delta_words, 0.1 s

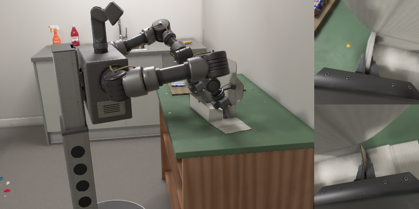R 331 632 1495, 46 87 17, 32 2 -95, 3. L 238 611 1699, 47 86 20, 33 4 -94, 9. Base. Camera 652, -1 35 94, 100 4 0

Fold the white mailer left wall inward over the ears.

R right 6 down 16 away 2 tipnear 1 tipright 1 open 2 L right 4 down 10 away 4 tipaway 1 close 2 B500500500
